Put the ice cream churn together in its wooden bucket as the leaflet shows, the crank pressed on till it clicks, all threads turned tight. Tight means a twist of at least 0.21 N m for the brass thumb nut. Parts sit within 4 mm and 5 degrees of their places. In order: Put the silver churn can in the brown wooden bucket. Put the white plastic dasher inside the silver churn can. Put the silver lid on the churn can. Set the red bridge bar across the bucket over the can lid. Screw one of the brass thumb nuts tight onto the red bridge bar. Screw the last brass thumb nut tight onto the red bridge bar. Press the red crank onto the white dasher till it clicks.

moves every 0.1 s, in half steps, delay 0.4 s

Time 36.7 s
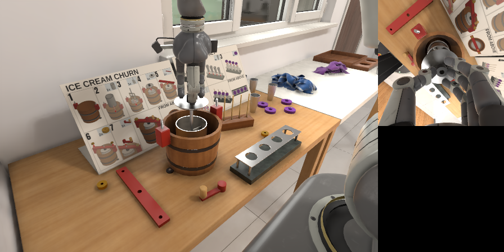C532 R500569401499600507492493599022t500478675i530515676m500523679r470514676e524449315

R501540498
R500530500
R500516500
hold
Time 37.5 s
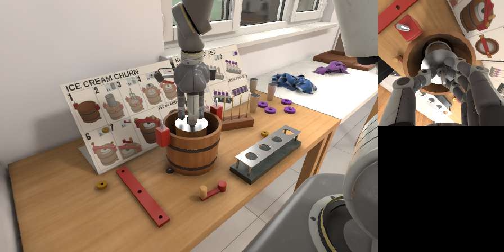C532 R500587401500600509492491599022t500478675i530515676m500523679r470514676e518454321

Rt500498500i500502500m500501500r500502500
Rt500497500i500503500m500503500r500503500
Rt500495500i500505500m500503500r500505500
Rt500491501i500510501m500507500r500512501
Rt500487501i500512501m500506499r500513501
Rt500486501i500510501m500504499r500511501
Rt500487501i500507501r500507501
Rt500489501
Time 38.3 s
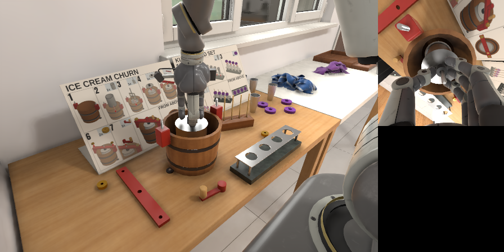C532 R500587401500600509492491599026t500477675i530518676m500526679r470516676e518454321

Rt500491501
R500502500
R501490498500492500500t500483500i500511500m500510500r500511500
R501470498500480500500t500474499i500519500m500518500r500519500
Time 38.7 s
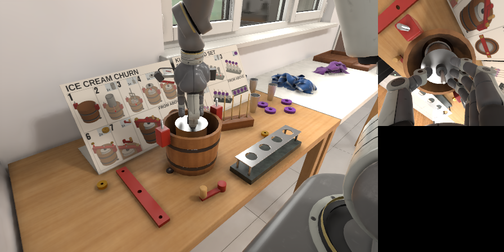C532 R500586401500600509492491599042t500466675i530529677m500532678r470529677e519454321

R499450498498462499500t500476499i500526500m500525500r500526500
R495440496494442498500t500480500i500526500m500526500r500526500
R488440490492428498500t500490501
R480446482493426496500
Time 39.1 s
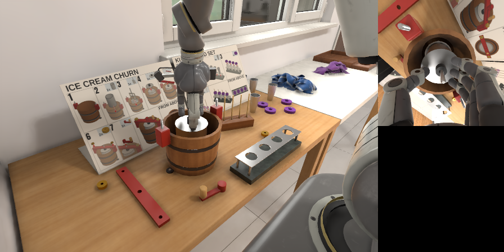C532 R500586401500600509490491599052t500458676i530533678m500533678r470533678e519454321

R471460472493428496500
R461480463495432496500
R463494464497448495500
R468500468497470497500
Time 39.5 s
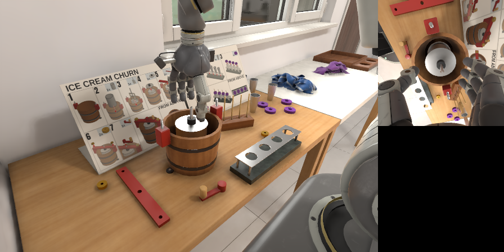C532 R499574400497600505451494587105t500433676i530562678m500562679r470562678e526450318

R477500479498488499500
R490500491
R499500498500500500500
hold
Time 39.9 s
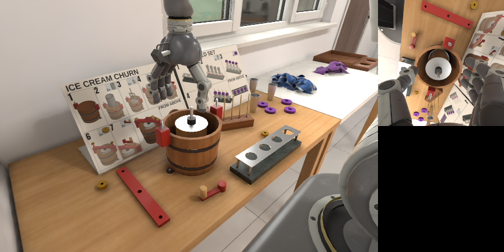C532 R491568392499600501415499553110t500432676i530565678m500565678r470565678e528448315

hold
Rt500499500i500504500m500502500r500504500
Rt500493501i500516499m500508501r500519499
Rt500486502i500540492m500517501r500536493
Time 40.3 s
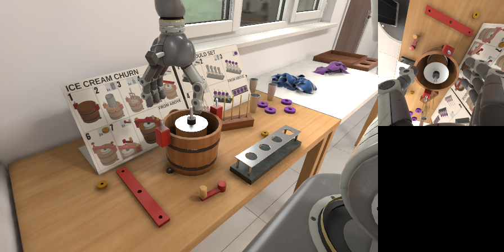C532 R488568389500600500412500548110t500432676i530565678m500565678r470565678e528448314

Rt500482501i500546485m500521500r500546485
Rt500484500i500538483m500517499r500539482
Ri500521487r500525484
Rt500493498r500512491
Ri500506495
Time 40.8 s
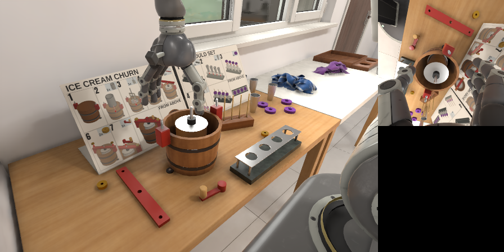C532 R488568389500600500413500548132t500423678i530592675m500578679r470591675e528448314

Rt500497499
R499498498t500507499m500491500
R494492492t500512500m500488500
R482500482m500489500
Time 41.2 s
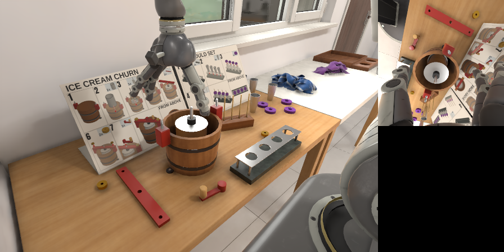C532 R488568389500600500413500548152t500410677i530621660m500591678r470624658e528448314

R471520471t500509499m500490499
R458542458t500508500m500489500
R447556447t500507500m500489500
R440564441500496500500t500506500m500488500
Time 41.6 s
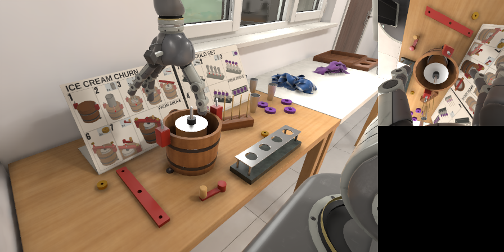C532 R487567388500600500413500549140t500417676i530624657m500581679r470625657e528448313

R437568437500488500500t500506500m500489500
R440568441499468502500t500507500m500489500
R447564447499440502500t500508500m500488500e462518509
R458562458500424500500t500509500m500488500
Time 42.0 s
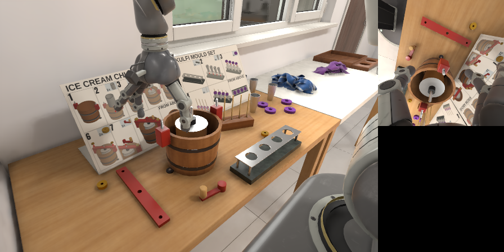C532 R477577378500600500412500548119t500426676i530624657m500568678r470625657e524449313

R470564468500420500500t500509499m500488496
R482570482499420502500t500509499m500488490
R493574494499420502500t500509500m500487485
R499578498499426502500t500509500m500490486
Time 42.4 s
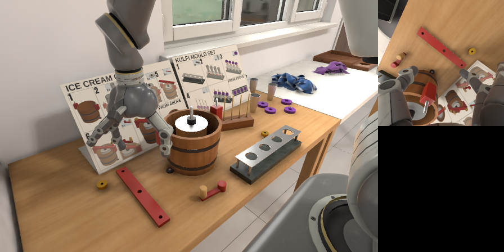C532 R465592366500600500401500517097t500433676i530624657m500554678r470625657e515453315

R500578500499438502500t500510500m500496493
R500568500501460502500t500511493m500498496
R500550500502482501500t500512489
R501530498t500512485
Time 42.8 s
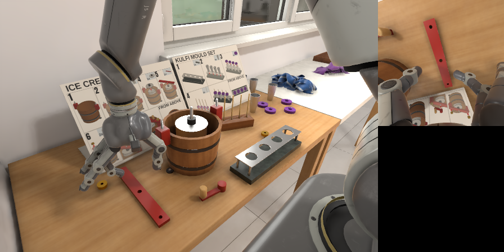C532 R462608362501600500410501457071t500443676i530624657m500537666r470625657e509459323

R500514500t500510491m500498499
Rt500504501i500497503m500494498r500496503
R502500501t500499501i500501500m500501500r500500499
Rt500500496m500502501r500501499
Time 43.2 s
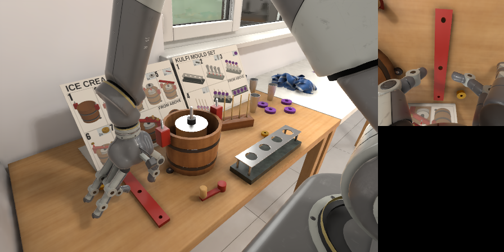C532 R462621362500600500424500435053t500457669i530624657m500533660r470625657e503467332

R500500500t500501496i500501499m500501500
Rt500501500i500498502m500495499r500498502
Rt500500498i500501498m500501500r500500501
Ri500503497
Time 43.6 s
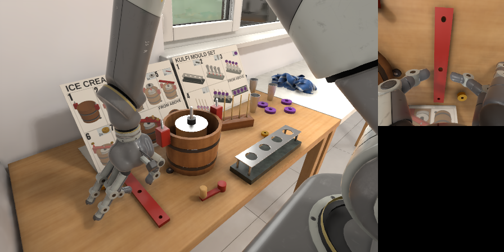C532 R462622362500600500424500435045t500463664i530624657m500531659r470622658e502468332

R500508500
R501524498i500505496
R501534498
R500532500i500503497
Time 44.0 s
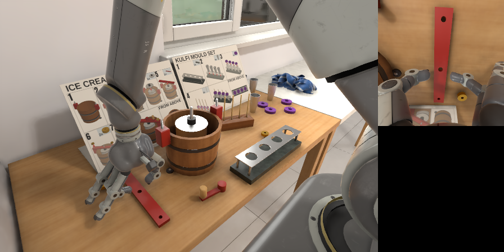C532 R462622362500600500424500435043t500464660i530622660m500531659r470624658e502468332

R500520500i500500499
R500508500
hold
Ri500501500
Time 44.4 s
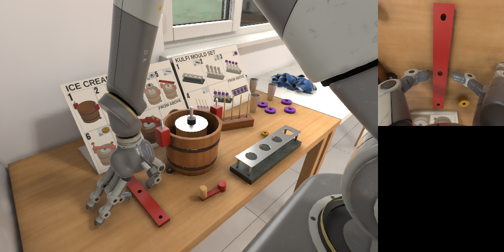C532 R462628362500600500424500435046t500464658i530625657m500533660r470624657e500471334

Rt500504500m500496501
hold
Rm500496501
Rt500506500m500496501
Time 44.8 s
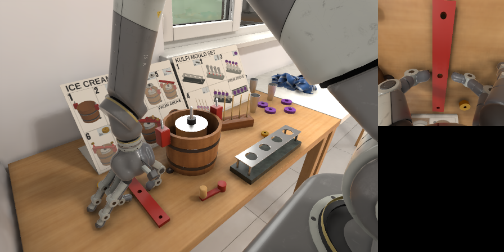C532 R462629362500600500424500435046t500464658i530624657m500533659r470624657e499473335

Rm500496501
Rm500496500
R502502501t500498500m500496500
Rm500496500
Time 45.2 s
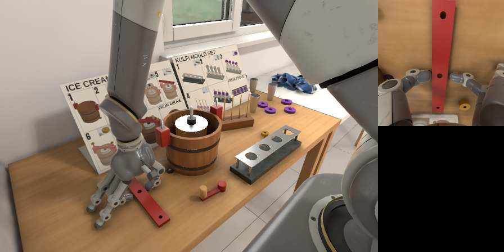C532 R461629362500600500424500435039t500467658i530625657m500530659r470624657e499473335

Rt500501499m500496499
Rt500509497i500497503m500486494r500495505
Rt500516493i500493506m500478488r500493506
Rt500517492i500491508m500476486r500493506
Rt500518492i500492507m500475486r500492506
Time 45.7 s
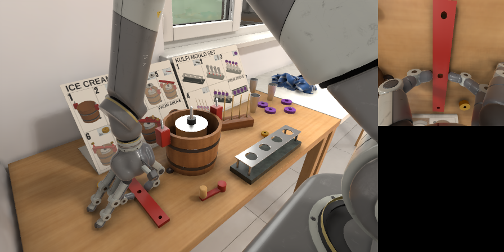C532 R461629362500600500424500435032t500469657i530625657m500525659r470624657e499473335

Rt500517493i500492507r500492506
Ri500490508m500474486r500492506
Ri500490507r500492506
hold
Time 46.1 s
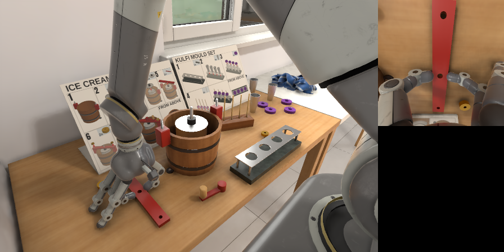C532 R462629362500600500424500435027t500472657i530621661m500522658r470620661e499473335

R501494502501502498500i500492506r500492505
R503474503503504497500i500492505r500492505
R502446501503510497500i500492505r500492505
R499422498503520497500t500517490i500496503r500492505
